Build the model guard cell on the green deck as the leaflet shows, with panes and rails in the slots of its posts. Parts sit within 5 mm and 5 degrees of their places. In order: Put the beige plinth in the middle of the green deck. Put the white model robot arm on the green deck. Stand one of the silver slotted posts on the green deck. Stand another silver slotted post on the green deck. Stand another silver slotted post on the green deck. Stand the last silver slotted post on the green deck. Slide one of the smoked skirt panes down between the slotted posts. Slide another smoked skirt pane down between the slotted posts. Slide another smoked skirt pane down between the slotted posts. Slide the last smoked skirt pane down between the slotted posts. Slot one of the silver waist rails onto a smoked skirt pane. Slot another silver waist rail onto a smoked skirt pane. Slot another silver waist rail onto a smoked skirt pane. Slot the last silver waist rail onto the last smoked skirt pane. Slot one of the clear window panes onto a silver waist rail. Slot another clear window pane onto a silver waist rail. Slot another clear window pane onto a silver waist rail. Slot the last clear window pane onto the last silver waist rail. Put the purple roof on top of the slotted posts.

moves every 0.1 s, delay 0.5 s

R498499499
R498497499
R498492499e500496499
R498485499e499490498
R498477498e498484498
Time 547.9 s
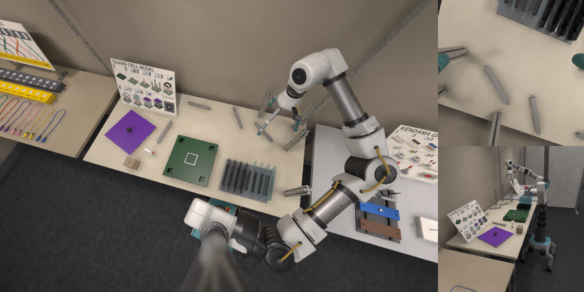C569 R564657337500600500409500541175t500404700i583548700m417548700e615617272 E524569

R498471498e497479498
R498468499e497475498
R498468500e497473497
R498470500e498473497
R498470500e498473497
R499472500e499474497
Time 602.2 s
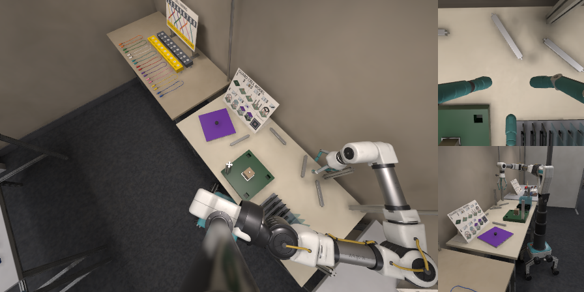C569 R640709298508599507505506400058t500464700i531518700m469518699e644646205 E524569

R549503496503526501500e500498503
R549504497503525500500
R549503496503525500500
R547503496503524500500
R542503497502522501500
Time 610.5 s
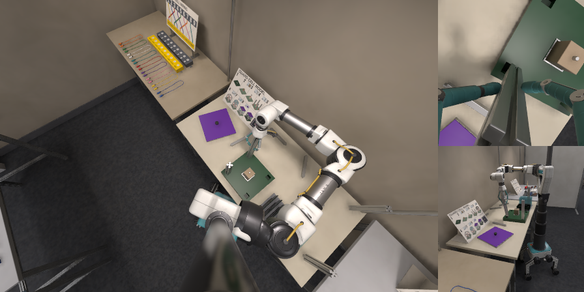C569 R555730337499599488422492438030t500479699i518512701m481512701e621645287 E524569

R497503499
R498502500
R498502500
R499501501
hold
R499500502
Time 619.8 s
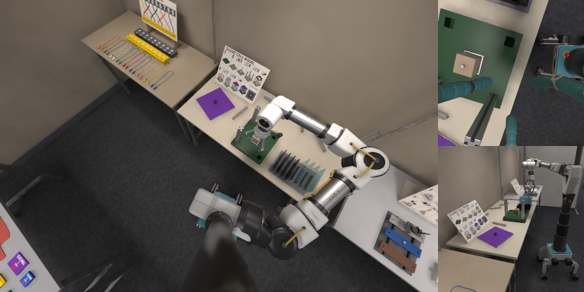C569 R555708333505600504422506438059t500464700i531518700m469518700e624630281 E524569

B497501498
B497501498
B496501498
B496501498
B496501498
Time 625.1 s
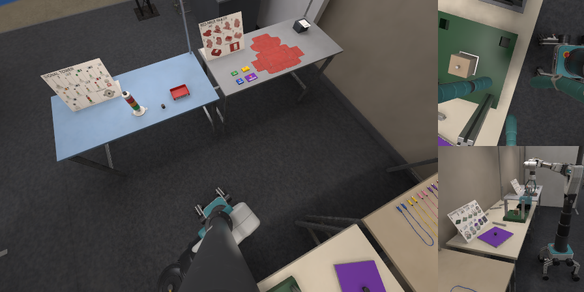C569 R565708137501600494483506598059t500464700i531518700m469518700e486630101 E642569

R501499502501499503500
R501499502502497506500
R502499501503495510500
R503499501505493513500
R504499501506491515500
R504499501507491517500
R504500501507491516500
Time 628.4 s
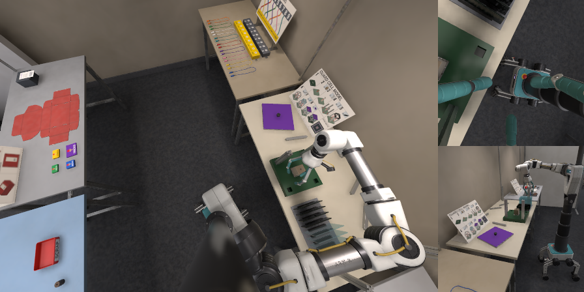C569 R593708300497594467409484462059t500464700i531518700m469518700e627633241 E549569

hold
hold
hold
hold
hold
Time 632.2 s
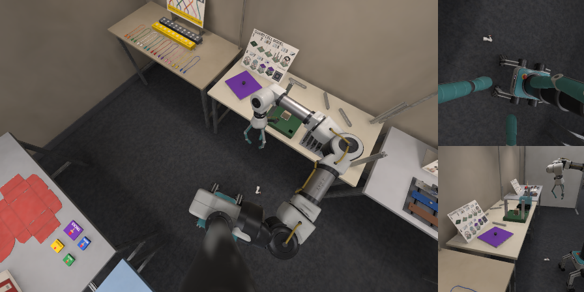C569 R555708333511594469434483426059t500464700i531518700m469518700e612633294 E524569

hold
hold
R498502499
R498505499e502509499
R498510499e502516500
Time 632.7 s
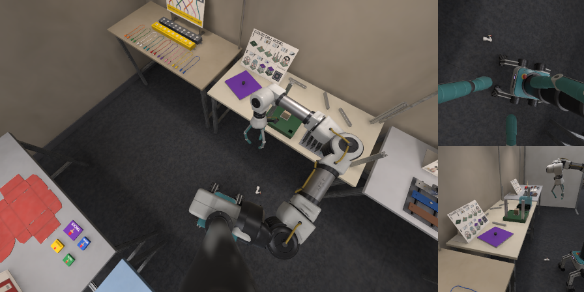C569 R555708333511594469434484426059t500464700i531518700m469518700e611633295 E524569

R499514499e502522500
R499518500e502525500
R499523500e502528500
R498527499e502531500
R498530499e502535501
R499531499e502535501
R499532500e502535500
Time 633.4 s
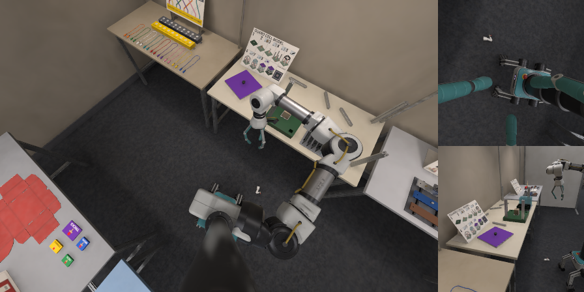C569 R554708332511594469434484426059t500464700i531518700m469518700e611635295 E524569

R499531500e502534500
R498531500e503536501
R498531499e502536501
R498531499e503536502
R499530499e504535503
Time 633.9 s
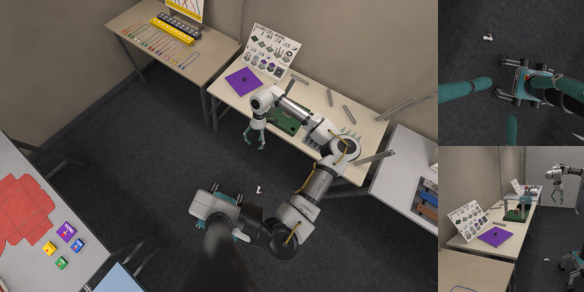C569 R554709331511594469434484426059t500464700i531518700m469518700e612638294 E524569

R499530500e504535503
R499530500e504535503
R499530500e504536504
R498531500e504536504
R498528499e504533504
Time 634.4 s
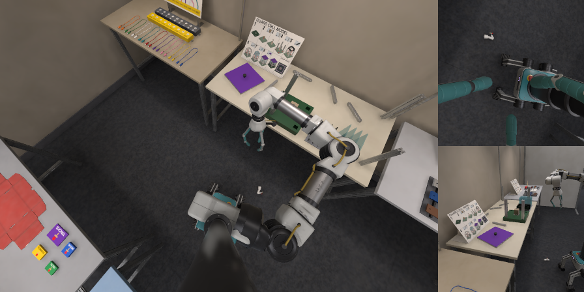C569 R553710328511594469434484426059t500464700i531518700m469518700e611638292 E524569

R498526499499500500500e504531504
R499525499e505530504
R499528500e505533505
R499529500e506535505
R499529500e506535506
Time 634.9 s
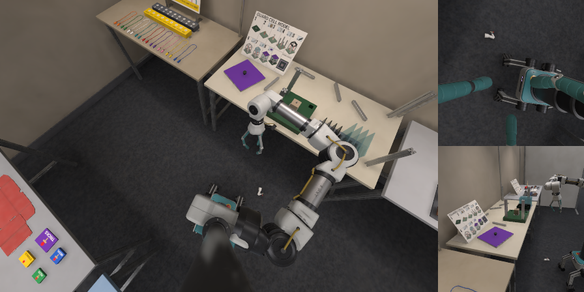C569 R551711323511594469435483426059t500464700i531518700m469518700e610640289 E524569

R499529500e506535506
R498528499e506534506
R499526499e506532506
R499525499e506531506
R499524499e506530506
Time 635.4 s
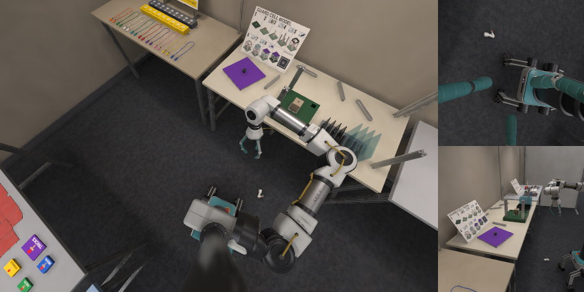C569 R548711317511594468434483426059t500464700i531518700m469518700e609643284 E524569

R499523500e506529507
R498525500e507532508
R498527500e507535509
R499528499e508536509
R499527500e508536509
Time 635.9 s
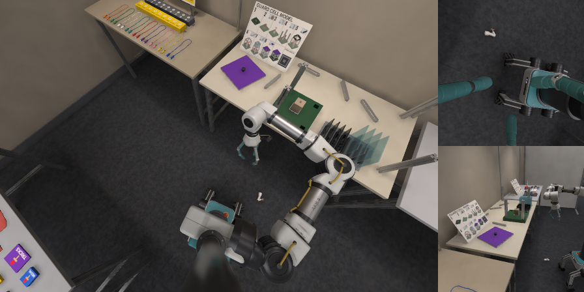C569 R544711308511594468435483426059t500464700i531518700m469518700e607644278 E524569

R499527499e508535509
R498527500e507535510
R499526500e507535510
R499524499e507534510
R499524499e508534510
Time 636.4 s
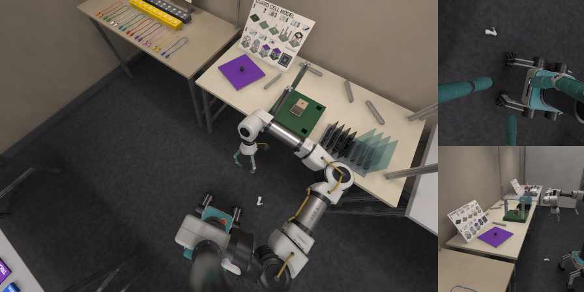C569 R539710296511594468434483426059t500464700i531518700m469518700e604645270 E524569

R498524499e508534511
R498526499e508536512
R499526500e508537513
R499525499e508539513
R499522499e507537513
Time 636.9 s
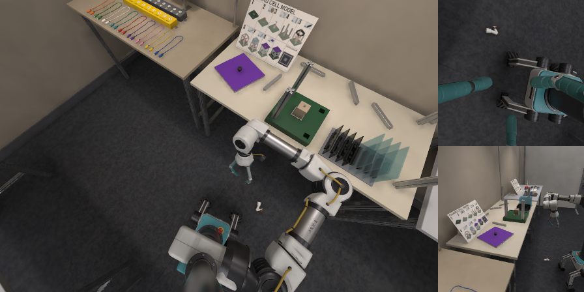C569 R532708281511594468435483426059t500464700i531518700m469518700e600645259 E524569

R498519499e507534513
R498515499e505528511
R499510499e504521508
R499505499501500500500e503514504
hold
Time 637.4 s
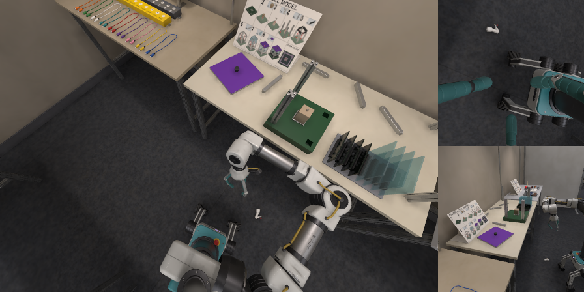C569 R525704266511594468434483426059t500464700i531518700m469518700e596646249 E524569

hold
hold
hold
R503510497501502499500e507498493
R508521493503505498500e513493487
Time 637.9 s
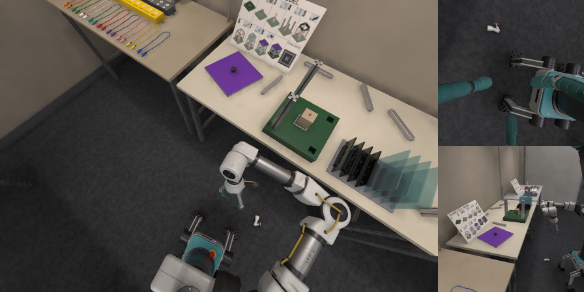C569 R520699254511594469434483426059t500464700i531518700m469518700e592643241 E524569

R515535488505508497500e521488479
R520547484507511497500e527497472
R524556481508513498500e530510467
R526561479508514498500
R528564478509515498500
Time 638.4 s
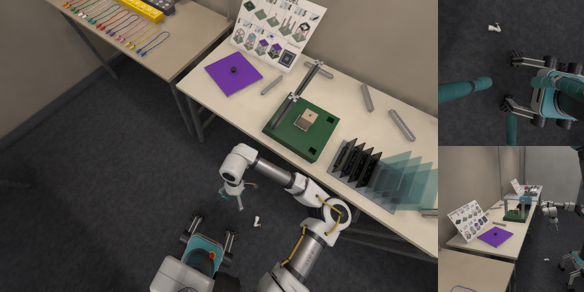C569 R521701253511595470433485427059t500464700i531518700m469518700e593642239 E524569

R528565478509515498500
R528565478509515498500
R528565478509515498500
R528565478509515498500
R528565478509515498500
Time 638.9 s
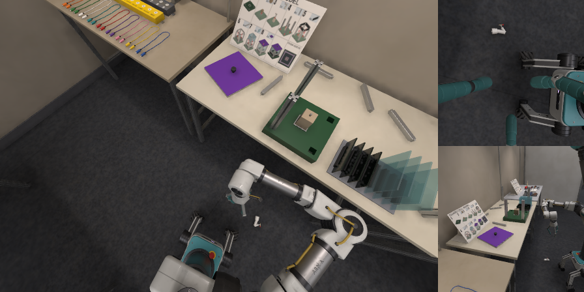C569 R530723247510597478421494439059t500464700i531518700m469518700e604645228 E524569

R528565478509515499500
R528565478509515499500
R528565478509516499500
R528565478510516500500
R528565478510515500500e507519453
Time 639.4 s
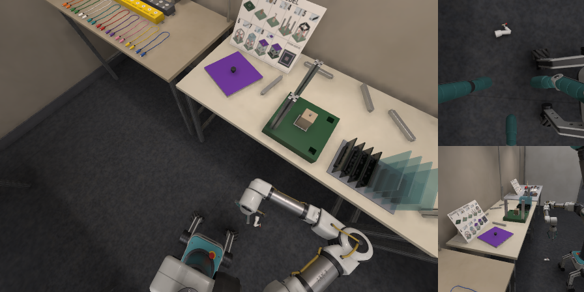C569 R543752239509599489409503458059t500465700i531518700m469518700e613658210 E524569

R528565477510515501500e504517456
R528565477509515501500e502516461
R529565477509515501500e500517464
R529565477509515501500e498518468
R529565478509515502500e496519472
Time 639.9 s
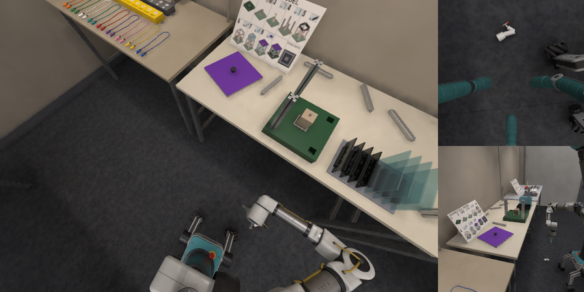C569 R553776232507600498403507478059t500465700i531518700m469518700e617669191 E524569

R527566479509515502500e494521478
R526566480508514502500e492524483
R523568481507512502500
R520569484506511502500e484536486
R517570486506509502500e479543483
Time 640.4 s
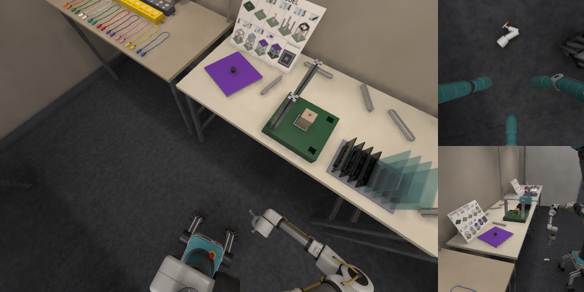C569 R564803225506599509400507499059t500465700i531518700m469518700e617676178 E524569

R514571488505508502500e473549480
R511571489504506501500e468552482
R508571492503505501500e462554486
R505567493e461551495
R503562495
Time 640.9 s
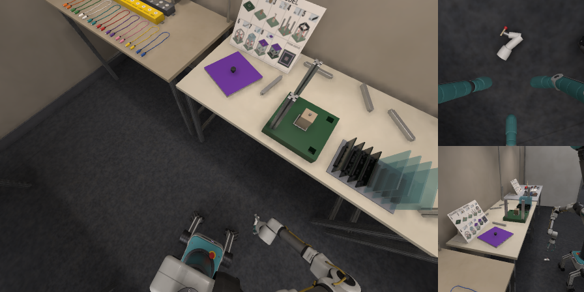C569 R574834219505598517402502518059t500465700i531518700m469518700e612688172 E524569

R501549497
R500536499
R500520500
R499509500
hold
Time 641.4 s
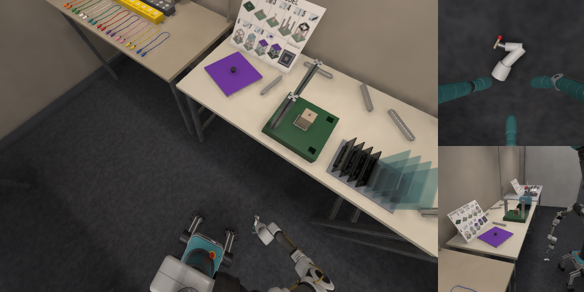C569 R577859216505598520403500523059t500465700i531518700m469518700e599708168 E524569

hold
hold
hold
hold
hold
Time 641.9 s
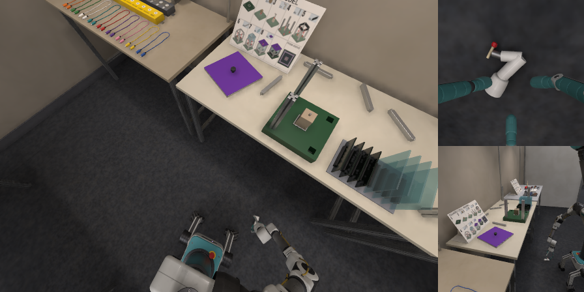C569 R577868216505598520403500523059t500465700i531518700m469518700e593714171 E524569

R500498499
hold
hold
Rt500495500i490494501m511494501
hold
Ri490494500m511493500
Ri490494499m510494499
Ri492495499
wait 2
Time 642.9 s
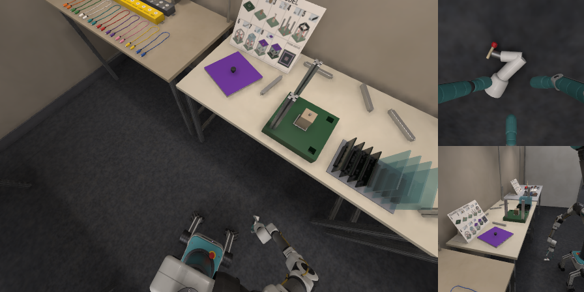C569 R577868216505598520403500523053t500462700i526515700m474515701e593714171 E524569

hold
hold
R500509500
R501519500
R500528500e476519528
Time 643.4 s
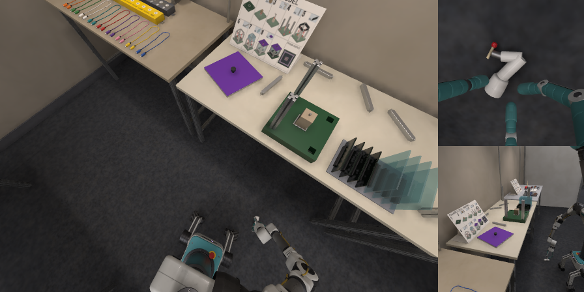C569 R577868216505598520403500523035t500460700i513508699m486508700e593714171 E524569

R500530499e471520534
R499527500e471518535
R501520501e474515531
R501511502
hold
hold
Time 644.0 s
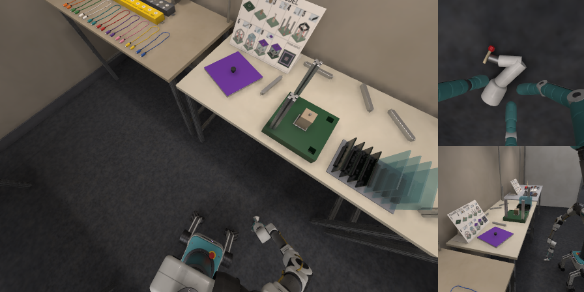C569 R577876216505598520403500523035t500460700i513508699m486508700e587719177 E524569

hold
hold
hold
hold
hold
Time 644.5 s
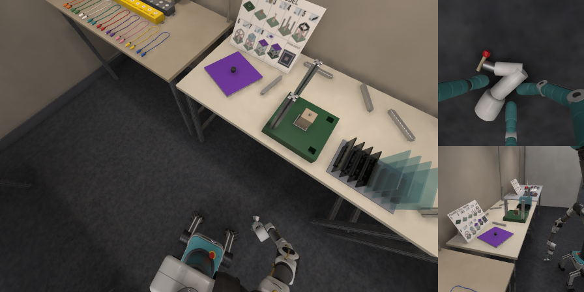C569 R578882216505598520403500523035t500460700i513508699m486508700e580723185 E524569

R498496499
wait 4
Rt500509500i496498500m504497500
hold
Rt500509500m503498500
Rt500509500
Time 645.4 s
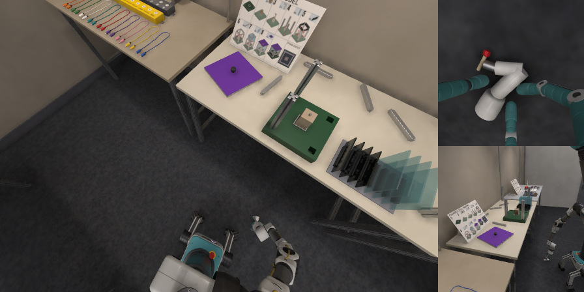C569 R578882216505598520403500523035t500460700i513508699m486508700e581723184 E524569

hold
Rt500509499
Rt500510499i499497500
Rt500512498i499495500
Rt500511497i498493499m500498499
Rt500509497i498490498m500496499
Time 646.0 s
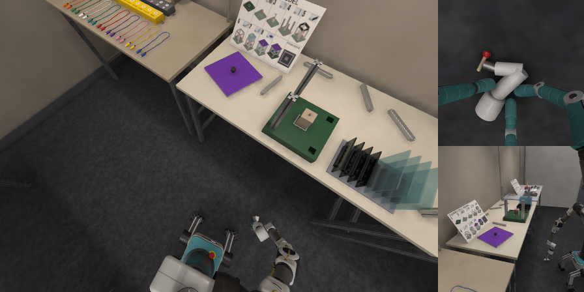C569 R578882216505598520403500523021t500473700i510507700m490506700e581723184 E524569

Rt500507497i497488497m500494498
hold
hold
hold
R497492498
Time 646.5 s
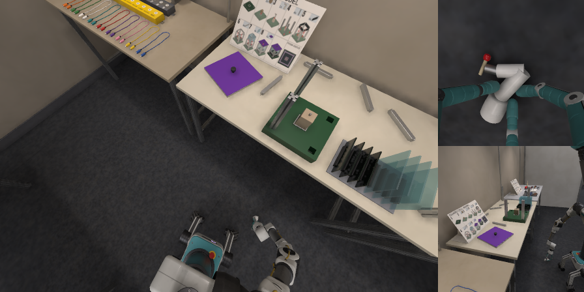C569 R578882216505598520403500523019t500477700i510508700m491508700e581723184 E524569

R498485498
R498476498
R499467500
R500459501
R501455501
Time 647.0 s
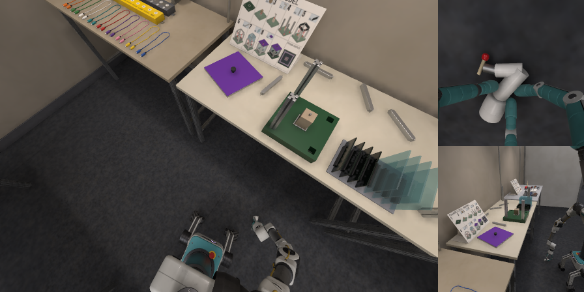C569 R578882216505598520403500523018t500474699i510506700m492505698e581723184 E524569

R500459501e527476479
R500467501e520480487
R499479501
hold
R499495500
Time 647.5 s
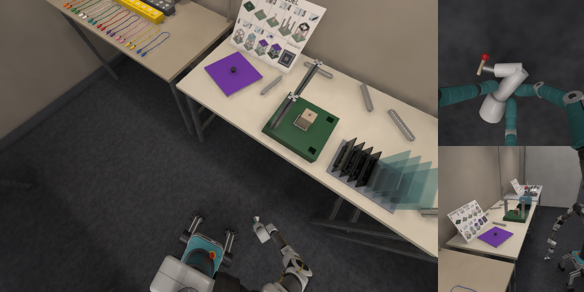C569 R578868216505598520403500523018t500474699i510506700m492505698e591716171 E524569

hold
hold
hold
hold
hold
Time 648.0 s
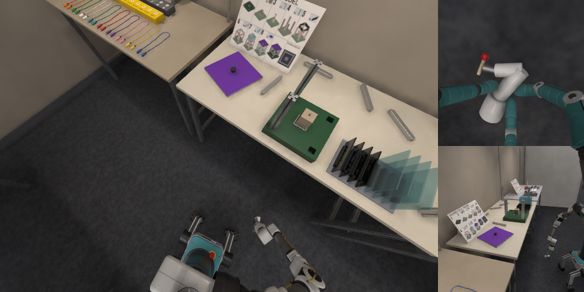C569 R578862216505598520403500523018t500474699i510506700m492505698e596710167 E524569

R501500500
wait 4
R498489501500497499500
R496478502499493499500
R495463505498487498500
R493452507496482497500e525471502
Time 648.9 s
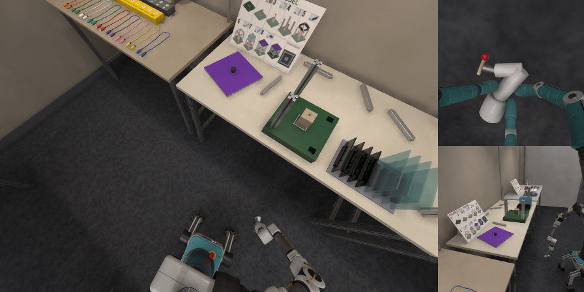C569 R578862216505598520403500523018t500474699i510506700m492505698e596710167 E524569

R491444508496478496500e527465503
R490438509495477496500e527463504
R490435508495476497500e525462502
R490434508495475497500e523463502
R490434509495475497500e521464501
R489434510495475497500e519465501
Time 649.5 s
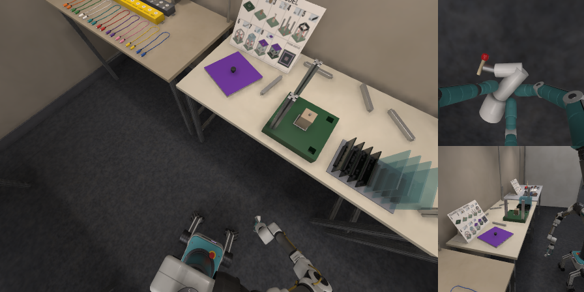C569 R576851218505598519400503509018t500474699i510506700m492505698e604702166 E524569

R489434511496475497500e516467501
R489434512496475497500
R489433512497475497500
R489433514497475497500
R489432516498474497500
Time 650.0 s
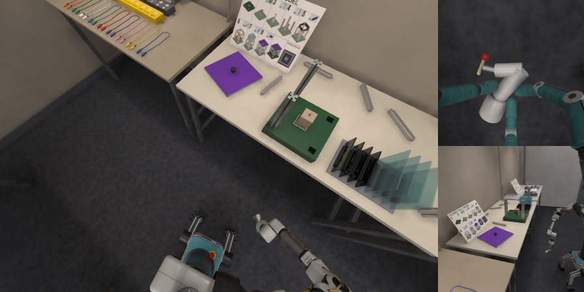C569 R572823221504599514404508472018t500474699i510506700m492505698e613687166 E524569

R489432517498474497500e509474504
R488432518499475496500e508475506
R488432519499475496500e507476508
R488431521500475495500e506479510
R488431523500475495500e506480512
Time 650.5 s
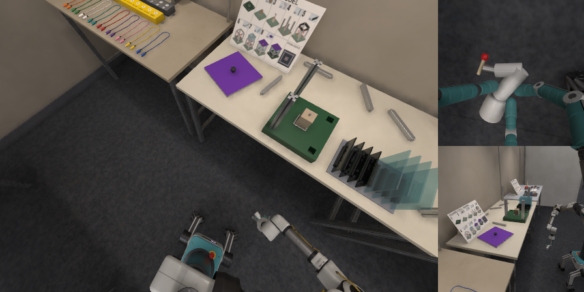C569 R568797227504599511420510441018t500474699i510506700m492505698e618675166 E524569

R488431524501475494500e505481516
R487431525502476494500e504481518
R487432526502476493500e503481523
R487433527502476493500
R487433529503476492500
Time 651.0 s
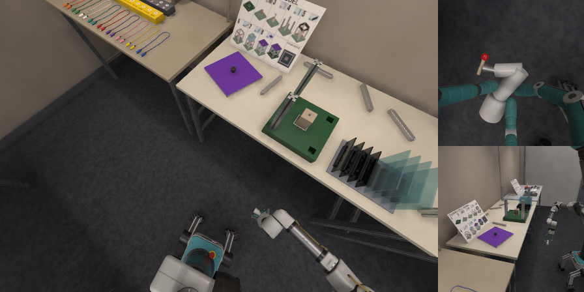C569 R564773234506599512443513419018t500474699i510506700m492505698e621666169 E524569

R487433530504477492500
R488434531504478491500
R489434531504478490500e498475533
R490435532505478489500e497472532
R492434533505478489500e496470529
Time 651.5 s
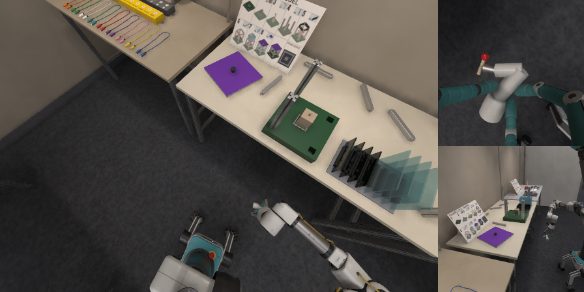C569 R560746244509598517475519405018t500474699i510506700m492505698e622659178 E524569

R495435533506479488500e495470525
R498436533506480487500e496470521
R501437532507480486500e494470517
R503438533508481485500e495470513
R505439533508482484500
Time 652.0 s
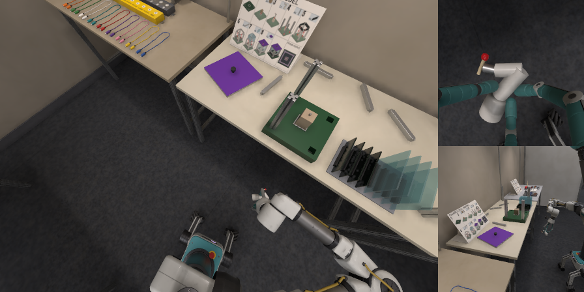C569 R556720257515595527508526404018t500474699i510506700m492505698e620649192 E524569

R507440532509483483500
R510441532509484482500
R513443532510484482500
R515444532510485481500
R517446532510486481500e499481492
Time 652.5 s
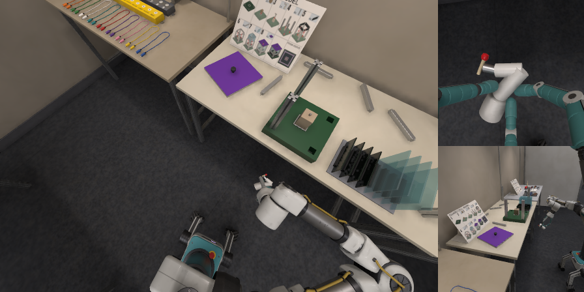C569 R557695271523588541539530413018t500474699i510506700m492505698e618636200 E524569

R518446533510487480500e499481492
R520447534511489479500
R523448535512490479500
R526450537513492479500
R529452539514493480500
